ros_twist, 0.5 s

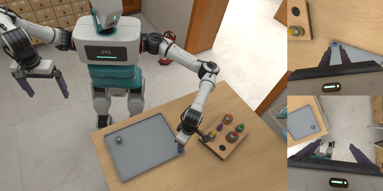R 439 -179 1230, 0 0 -100, 0 -100 0, 128. L 494 393 926, 0 0 -100, 82 -58 0, 34. Base. Camera 918 208 1871, -61 -2 -80, -4 100 1

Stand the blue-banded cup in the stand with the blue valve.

right_twist: {linear: {x: 0.000, y: 0.000, z: 0.000}, angular: {x: 0.00, y: 0.00, z: 0.00}}
right_gripper: {position: 0.128}
left_twist: {linear: {x: 0.000, y: -0.001, z: -0.101}, angular: {x: 0.00, y: 0.00, z: 0.00}}
left_gripper: {position: 0.034}
cmd_vel: {linear: {x: 0.000, y: 0.000}, angular: {z: 0.000}}
